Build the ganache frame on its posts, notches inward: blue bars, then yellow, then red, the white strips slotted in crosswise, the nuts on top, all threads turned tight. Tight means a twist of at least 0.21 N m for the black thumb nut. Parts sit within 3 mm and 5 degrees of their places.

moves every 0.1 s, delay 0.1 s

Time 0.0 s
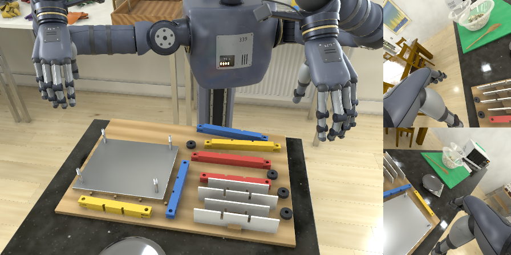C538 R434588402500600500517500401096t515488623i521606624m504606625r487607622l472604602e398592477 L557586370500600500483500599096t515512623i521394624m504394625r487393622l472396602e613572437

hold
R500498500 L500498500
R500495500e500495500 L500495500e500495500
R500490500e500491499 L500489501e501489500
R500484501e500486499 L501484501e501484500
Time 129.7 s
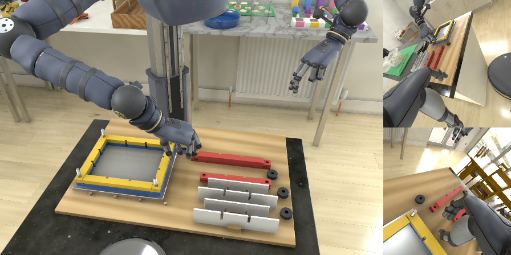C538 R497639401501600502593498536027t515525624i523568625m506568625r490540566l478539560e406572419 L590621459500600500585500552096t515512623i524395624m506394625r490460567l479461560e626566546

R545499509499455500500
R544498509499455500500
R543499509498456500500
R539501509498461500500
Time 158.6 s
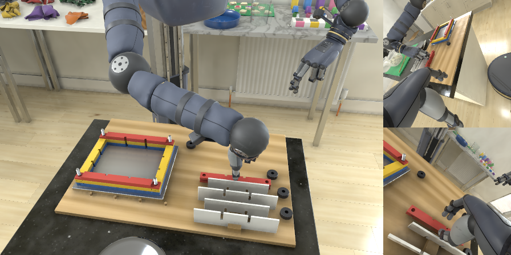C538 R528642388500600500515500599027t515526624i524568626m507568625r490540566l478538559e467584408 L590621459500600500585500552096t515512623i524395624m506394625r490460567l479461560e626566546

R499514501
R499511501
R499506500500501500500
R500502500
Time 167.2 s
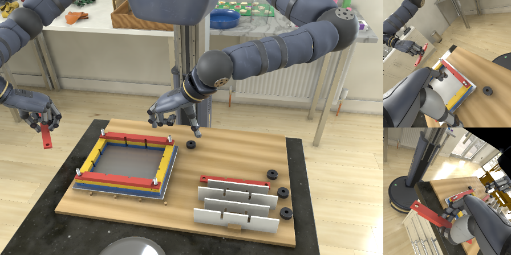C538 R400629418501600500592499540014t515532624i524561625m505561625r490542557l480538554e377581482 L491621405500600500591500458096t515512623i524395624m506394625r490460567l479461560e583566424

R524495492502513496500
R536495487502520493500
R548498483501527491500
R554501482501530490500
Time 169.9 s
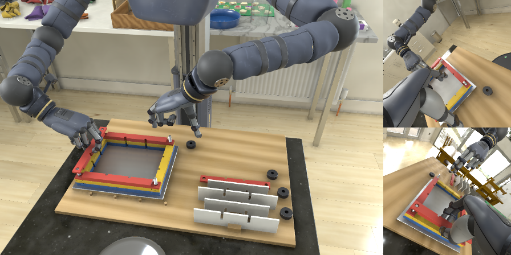C538 R432638407519598497596481482014t515532624i524561625m505561625r490542557l480538554e387597486 L491621405500600500591500458096t515512623i524395624m506394625r490460567l479461560e583566424

R499508500
R499505500
R499503499
R499503499
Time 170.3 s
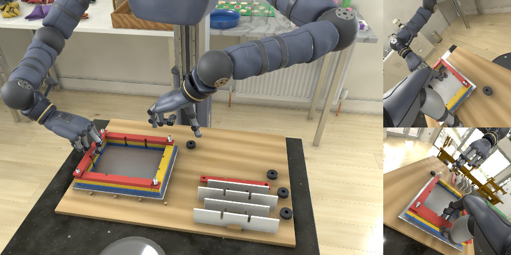C538 R432641407519598497596481482014t515532624i524561625m505562625r490542557l480538554e388597487 L491621405500600500591500458096t515512623i524395624m506394625r490460567l479461560e583566424

R500502499
R501502500
R501501501
R502501502
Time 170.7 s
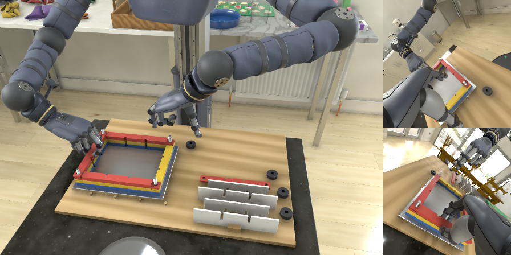C538 R432642407519598497596481482014t515532624i524561625m505561625r490542557l480538554e388598486 L491621406500600500591500458096t515512623i524395624m506394625r490460567l479461560e583566424

R502501502
R502500501
R501500500
R500501500
R499500500
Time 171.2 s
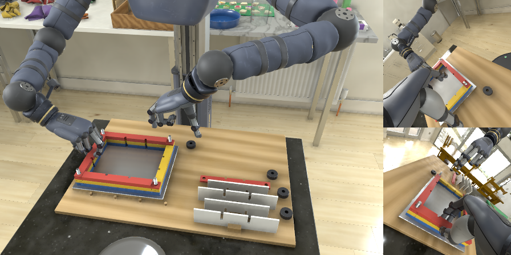C538 R432642407519598497596481482014t515531624i524560625m505561625r490542557l480538554e388598487 L491621405500600500591500458096t515512623i524395624m506394625r490460567l479461560e583566424

hold
hold
hold
Rt501514496i499493498m500494498l499500500 L506500498500505500500t500492501i500512501m500508500
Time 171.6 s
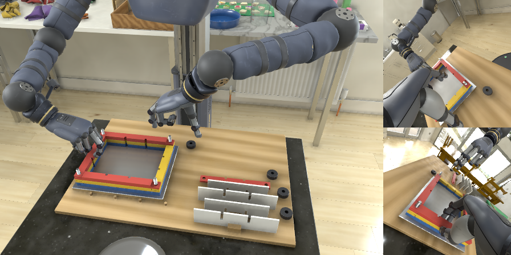C538 R432642407519598497596481482014t515531624i524560625m505561625r490542557l480538554e388598487 L491621405500600500591500458096t515512623i524395624m506394625r490460567l479461560e583566424

R500500500t500499500i500499500m500499500l500500501 L515500495500511500500t500488501i500515501m500512500
Rt500499500i500501500m500501500l501500500 L527500489500520500500t500488501i500513500m500512500
Rt500498500i500503500m500503500l501500500 L538500484500529500500t500488500i500511500m500512500
Rt500498500i500504500m500504500 L549500480500538500500t500487500i500512500m500512500
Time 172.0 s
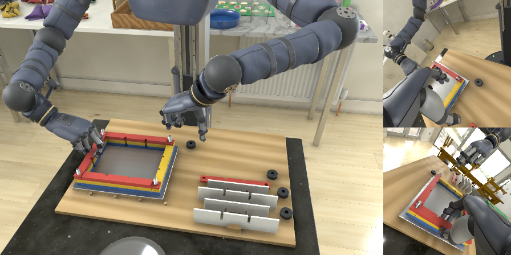C538 R432642407519598497596481482019t515529624i525562626m506563625r490542557l479538554e388598487 L502621401500600500575500434074t515499624i524411625m506408625r490460567l479461560e584566424

Rt500496500i500506500m500505500r500500502l500500501 L556500478500543500500t500487500i500513500m500512500
R500497500t500497500m500503500r500499504l500500502 L558500477500545499500t500488500i500512500m500512500
R499494501i499503500r500499503l500501504e495496500 L557501478500545499500t500489500i500512500m500512500e491492491
R494489506500502501500m501501500r501497504 L550506480500540499500t500490500i500505500m500512500e493493493
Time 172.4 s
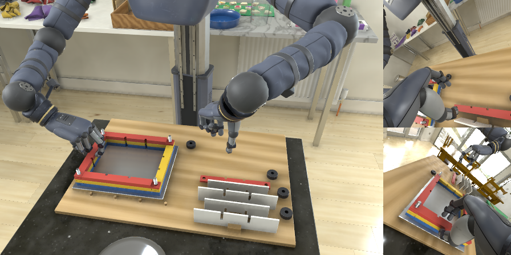C538 R432641407519598497596481482027t514525624i524568626m506567625r490541560l479538556e388597487 L526621391499600500521500402043t515483624i524427625m506423625r490460567l479461560e581564421

R487485512500505502500r500498504l500501503 L542513484500532499500t500491500i500505500m500505500
R478482521500510502500 L528524490500522498500t500497500m500505500
R468480530501515503500r500500502 L516533494500513498500t500497500
R460481538502518505500r500501502 L507535498500506499500t500497499i499502499m500503499r500500499
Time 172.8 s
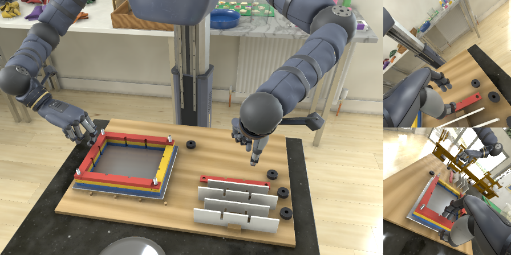C538 R423634415514599495594485468027t514525624i524568626m507568625r490539564l478539559e378596499 L539631386499600501487501401030t515476624i524432625m506431625r490460567l479461560e578565420

R455481542503520506500 L502532500t501488497i499506498m500506498r500500497l500500498
R453482544503521505500 L500523500t500497500i500502500m500502500r500500499l500500499
R454483544503521505500 L501514500t500493499i500503500m500503499r500500498l500499498
R459485539504519505500 L501506500t499506501i501496501m500497501r500500501l500500501
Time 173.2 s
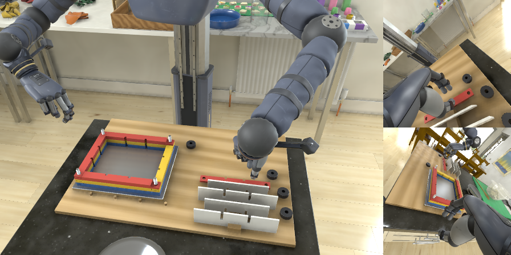C538 R403626434505600496580494441027t514525624i524568626m507568625r490540565l478539559e364588524 L539641386500600501485501401019t515470623i523435625m506435625r490460565l478461559e576569420

R466487532504516504500
R476491522503511502500
R485494514502507501500 Lt500502501
R493497506
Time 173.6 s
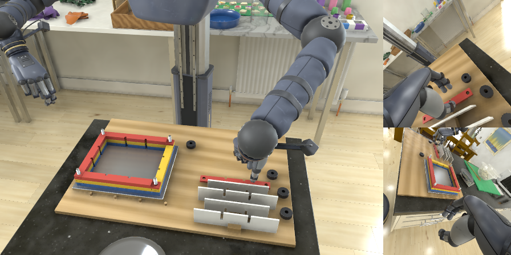C538 R392622445501600500568499427027t514525624i524568626m507568625r490540565l478539559e358579538 L539641386500600500485500401027t515474624i524432625m506432625r490460566l478461560e576570420

hold
L500500500
hold
hold
L500503501499501500500
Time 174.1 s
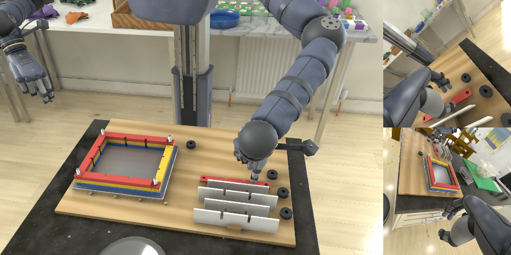C538 R392621445500600500568500427027t514525624i524568626m507568625r490540566l478539559e358578538 L539642386500600500485500401027t515474625i524432625m506432625r490460566l478461560e576570420

L500507501
L500512501
L500515501
L500514500
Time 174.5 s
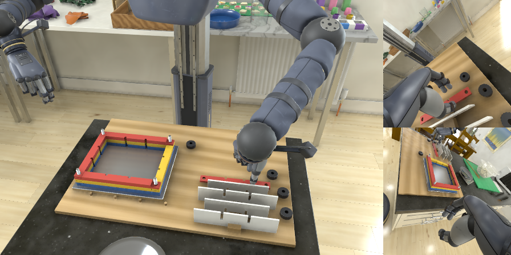C538 R392621445500600500568500427027t514525624i524568626m507568625r490540565l478539559e358578538 L539645386500600500484500401027t515474625i524432625m506432625r490460566l478461560e575571420

L500511500
L500508500499500500500
L500505500t500502500
R500500500
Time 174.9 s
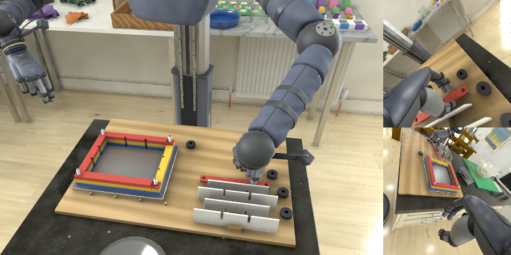C538 R392621445500600500568500427027t514525624i524568626m507568625r490540566l478539559e358578538 L539650386500600499485499401026t515473624i524432625m506432625r490460566l478461560e574573421

hold
L501500500t500503500
L501500502
L501500503
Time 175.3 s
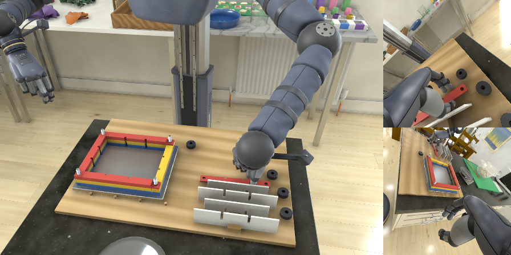C538 R392621445500600500568500427027t514525624i524568626m507568625r490540565l478539559e358578538 L540650387500600499484499401026t515474624i524432625m506432625r490460566l478461560e575573421

L500500503
L500502501t500499500
L500504499
hold
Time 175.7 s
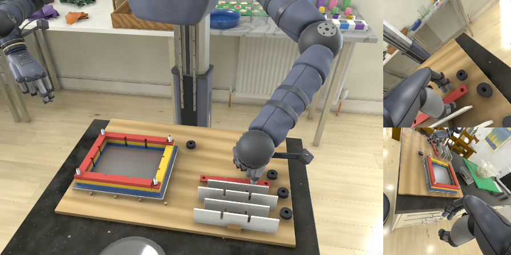C538 R392621445500600500568500427027t514525624i524568626m507568625r490540566l478539559e358578538 L540650387500600499485499401028t515475624i524432625m506432625r490460566l478461560e575573421

hold
L500500500
hold
Lt500496500i500504500m500504500
Lt500495500i500505500
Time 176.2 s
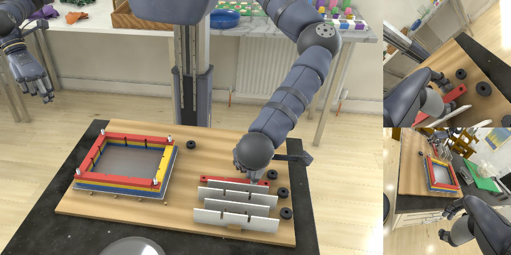C538 R392621445500600500568500427027t514525624i524568626m507568625r490540566l478539559e358578538 L540651387500600499485499401026t515474624i524432625m506433625r490460566l478461560e574573421

Lm500505500
Lt500496500i500505500m500505500
Lt500496500i500505500m500505500
Lt500499500i499501500m501500500
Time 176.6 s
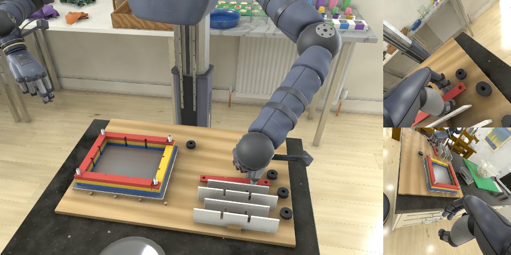C538 R392621445500600500568500427027t514525624i524568626m507568625r490540565l478539559e358578538 L540651387500600499485499401017t515470625i524437626m506438626r490460566l478461560e574573421

Lt501489497i499504498m500504498r500500499l501499499
Lt502478492i498509496m500508495r500500497l501500497
Lt503472488i498513495m499513494l501499497
L500497500t503473489r500500497
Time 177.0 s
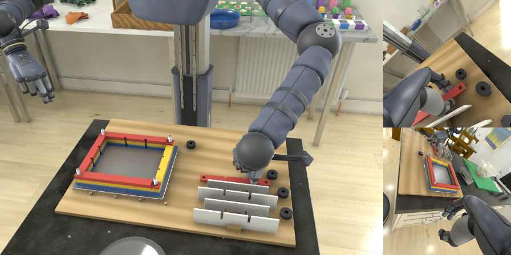C538 R392621445500600500568500427027t514525624i524568626m507568625r490540566l478539559e358578538 L540651387500600499485499401014t515468624i524438625m506438625r490460563l479461557e574573421

L500493500i498514495m499513494r500500497l501499497
L500485500e504490497
L500479500m499514494r500500497
L500479500r500499497l500500498
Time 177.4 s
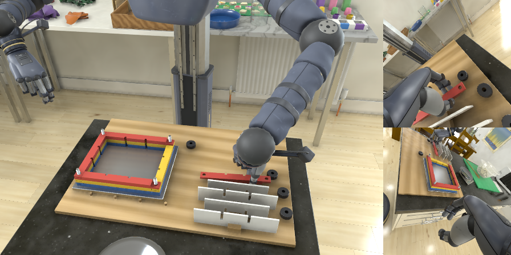C538 R392621445500600500568500427027t514525624i524568626m507568625r490540565l478539559e358578538 L540645387500600499484499401014t515467624i524438625m506438625r490460560l479460554e576570420

L500484501
L500491501r500499498l500500498
hold
hold
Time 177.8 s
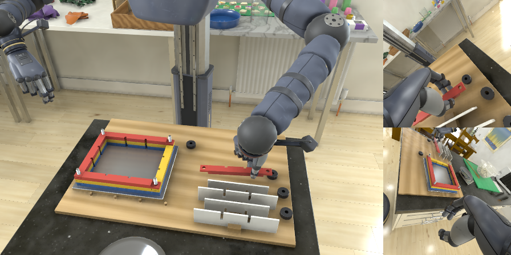C538 R392621445500600500568500427027t514525624i524568626m507568625r490540565l478539559e358578538 L540641387500600499485499401014t515467624i524438625m505438625r490459558l479460552e578568421

Lr500499499l500499499
Ll501502502
hold
hold
hold
Ll501500501
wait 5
L500494500
L499488500
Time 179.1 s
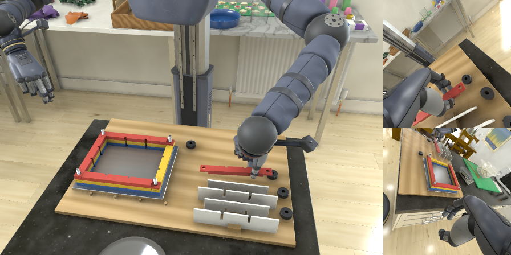C538 R392621445500600500568500427027t514525624i524568626m507568625r490540565l478539559e358578538 L540641387500600499484499401014t515467624i524438625m505438625r490458557l479462554e578568421

L494482502500496500500
L487479505500490500500
L476479509501481500500
L465483514501473501500
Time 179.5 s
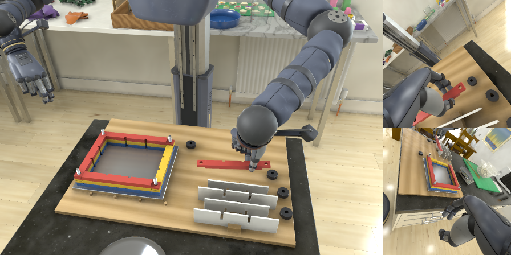C538 R392621445500600500568500427027t514525624i524568626m507568625r490540566l478539559e358578538 L536633389500600499495499400014t515467624i524438625m505438625r490458557l479462554e579566421

L455491518501465502500
L448497521500458502500
L444500522500455502500e510504509
L443500523500455502500e510501508
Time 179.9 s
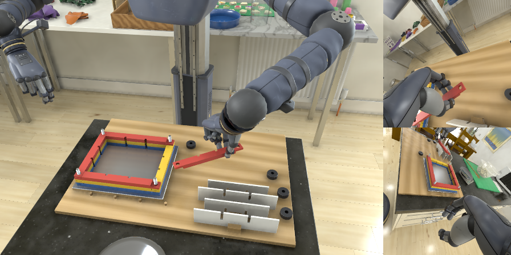C538 R392621445500600500568500427027t514525624i524568626m507568625r490540566l478539559e358578538 L516630396499600499547499412014t515467624i524438625m505438625r490458557l479462554e582568424

L444501523500455502500
L446502522499457503500
L453504518499463503500
L462507515499471503500
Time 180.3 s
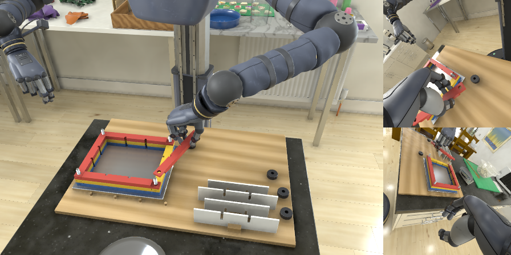C538 R392621445500600500568500427027t514525624i524568626m507568625r490540566l478539559e358578538 L493630406498600498590500457014t515467624i524438625m505438625r490458557l479462554e584570426

L475510510499481502500
L486511506499490501500
R500500500 L495508502
L499505501500499501500
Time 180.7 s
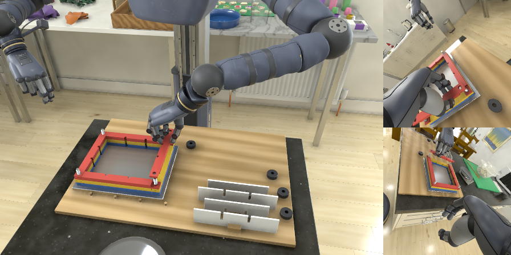C538 R392621445500600500568500427027t514525624i524568626m507568625r490540566l478539559e358578538 L484634410498600497598502480014t515467624i524438625m505438625r490458557l479462554e582573426

hold
L500501500
L500500500499500500500
hold
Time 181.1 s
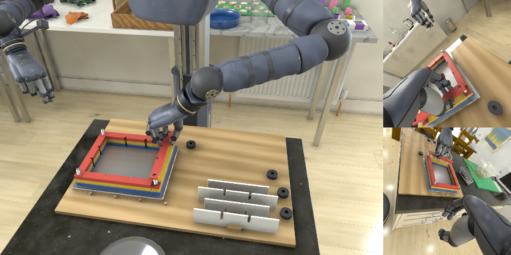C538 R392621445500600500568500427027t514525624i524568626m507568625r490540566l478539559e358578538 L484635410497600497598502480014t515467624i524438625m505438625r490458557l479462554e582574427

hold
L501501500
L502503500
L501504500
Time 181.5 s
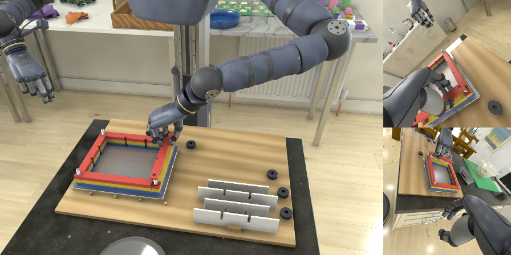C538 R392621445500600500568500427027t514525624i524568626m507568625r490540566l478539559e358578538 L484636410497600496598502480014t515467624i524438625m505438625r490458557l479462554e583574427

L500503500
L500503500
L500503500
L500502500
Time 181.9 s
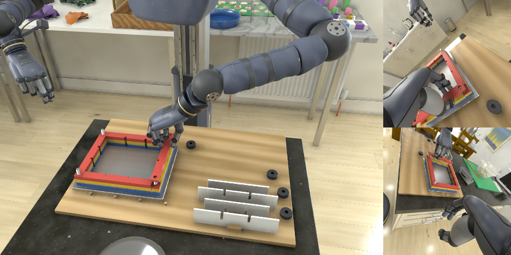C538 R392621445500600500568500427027t514525624i524568626m507568625r490540566l478539559e358578538 L484637410497600496598502480014t515467624i524438625m505438625r490458557l479462554e583574427

hold
hold
L501504500
L501508500501501500500
L501508500
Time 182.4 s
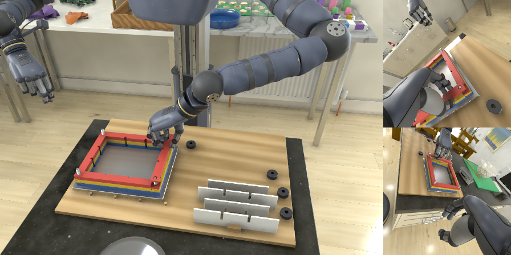C538 R392621445500600500568500427027t514525624i524568626m507568625r490540566l478539559e358578538 L484639410497600497598502480014t515467624i524438625m505438625r490458557l479462554e582575427

L501505500
L501504501
L502503502
L501502501
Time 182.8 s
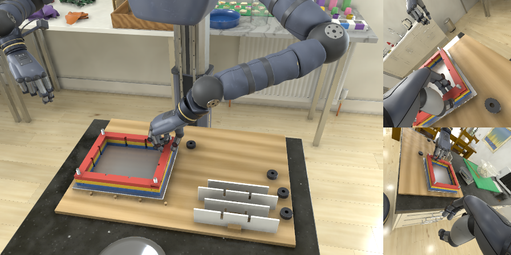C538 R392621445500600500568500427027t514525624i524568626m507568625r490540566l478539559e358578538 L484641410497600497598503479014t515467624i524438625m505438625r490458557l479462554e582576427

L500502500
L499502499
L499501499
L498501499
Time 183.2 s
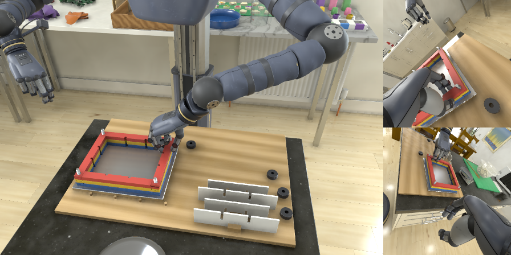C538 R392621445500600500568500427027t514525624i524568626m507568625r490540566l478539559e358578538 L484642410497600497598502479014t515467624i524438625m505438625r490458557l479462554e582576427

L498501499
L499501500
L501500501
hold
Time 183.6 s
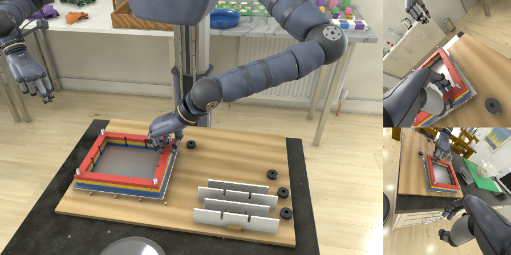C538 R392621445500600500568500427027t514525624i524568626m507568625r490540566l478539559e358578538 L484642410497600497598502479014t515467624i524438625m505439625r490458557l479462554e581576427

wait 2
Lt501486496i499507498m500507497l500501500
Lt499500500i500501500m500501500l500500501
Lt500501500i500498500m500499500l500499500
Lt500502500i500497500m500497500l500499500
Lt500503500i500496500m500496500
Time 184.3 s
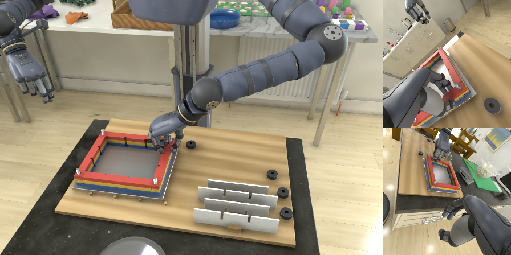C538 R392621445500600500568500427027t514525624i524568626m507568625r490540566l478539559e358578538 L484642410497600497598502479018t515470624i524436625m506437626r490458557l479462554e581576427

Lt500503500i500496500m500496500
Lt500504500i500498500r500500502l501500501
L500500500r500502503l501500502
Lr500501506
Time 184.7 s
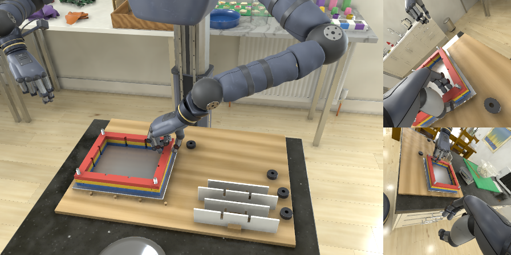C538 R392621445500600500568500427027t514525624i524568626m507568625r490540566l478539559e358578538 L484642410497600497598502479025t515473624i524432625m506433625r490458558l479462555e581576427

Li499500500m501499500r500500504l500500502
L500496500r500500504l500500502
L500489500
L500484500r500500502l500500502
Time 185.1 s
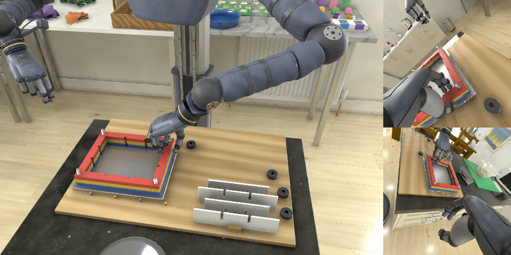C538 R392621445500600500568500427027t514525624i524568626m507568625r490540566l478539559e358578538 L484641410497600497598503479027t515474624i524432625m506432626r490459563l479462557e582576427

L501482500r500500502
L501486500
L500493500l500499501
hold
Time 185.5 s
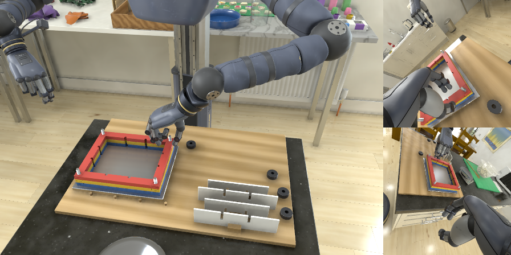C538 R392621445500600500568500427027t514525624i524568626m507568625r490540566l478539559e358578538 L484635410497600497598502480027t515474624i523432625m507432626r490460565l479462559e583574427

hold
hold
L505500496500495500500t500495500i500504500m500506500
L511500491500488500500
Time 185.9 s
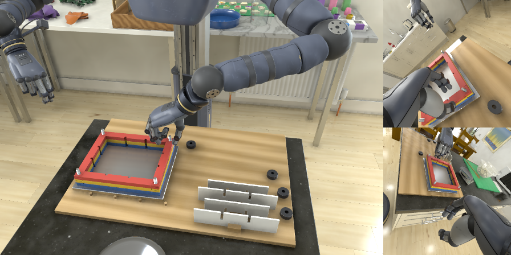C538 R392621445500600500568500427027t514525624i524568626m507568625r490540566l478539559e358578538 L485635409497600497598502482025t515474624i523433625m507433626r490460566l478461560e583573427

L521499483500478499500i500504500m500506500
L529498475501470499500m500501500
L537498468501462500500t501494498i500503499m500504498l500500499
L541498464501456500500t500498500i500503500m500501500l501500500
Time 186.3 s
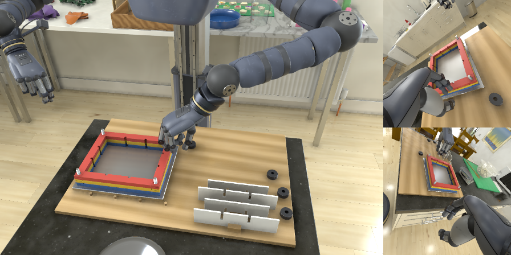C538 R392621445500600500568500427027t514525624i524568626m507568625r490540566l478539559e358578538 L496634399499600498597501524015t515469624i523437625m507438625r490460566l478461559e592569433

L543498463501454500500t501494498i500503499m500504498l501500499
L543498463501454500500t501486495i499506498m499507497r500500497l500500498
L543498463501454500500t500499500i500501500m500501500r499500500l500500501e509494508
L542499464501455500500t500494499i500503500m500503500r500500499l500500499
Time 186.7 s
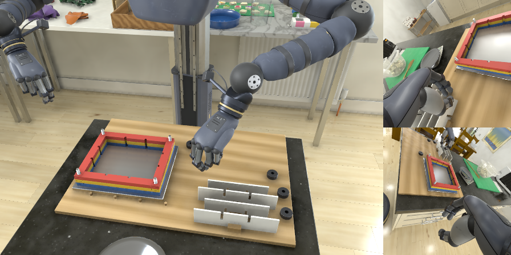C538 R392621445500600500568500427027t514525624i524568626m507568625r490540566l478539559e358578538 L514633383500600499561500579000t516458621i523442624m506444623r490460564l479461558e599565439

L536501468500462500500t499509504i501497502m500495503r500500502l500500501
L528504475500470500500m500496501l500500501
L517505485500481500500m500496501
L509505493500490499500
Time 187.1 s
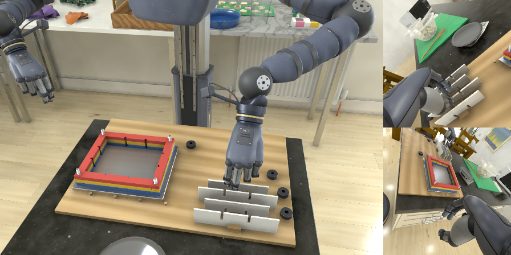C538 R392621445500600500568500427027t514525624i524568626m507568625r490540566l478539559e358578538 L526634372499600500521500598011t515466625i524440625m506440625r490460566l479461560e599567439

L503503497500496499500t500501500
hold
L500500500
L500500500500500500500
hold
L500504501
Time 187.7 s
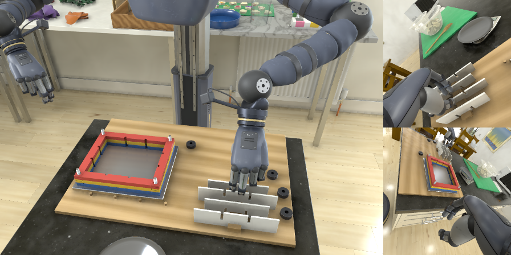C538 R392621445500600500568500427027t514525624i524568626m507568625r490540566l478539559e358578538 L527635371500600500517500599012t515467625i524440626m506439625r490460566l479461560e598568439

L500508501
L501513501
L501515501
L501513501
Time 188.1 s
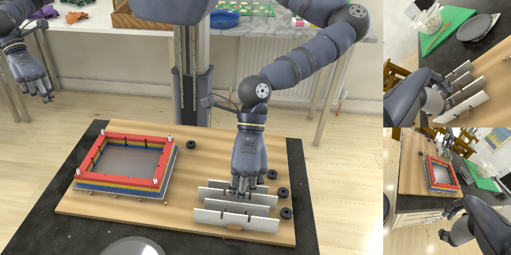C538 R392621445500600500568500427027t514525624i524568626m507568625r490540566l478539559e358578538 L528640372500600500517500599012t515467625i524440626m506439625r490460566l479461560e597570439

L500509500
hold
hold
hold
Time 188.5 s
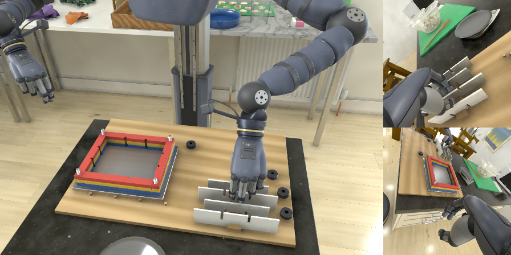C538 R392621445500600500568500427027t514525624i524568626m507568625r490540566l478539559e358578538 L528642372500600500517500599012t515467625i524440626m506439625r490460566l479461560e597571439

Lt500495500i500505500m500504500
Lt500494500m500505500
Li500506500m500505500
Lt500495500i500506500m500505500
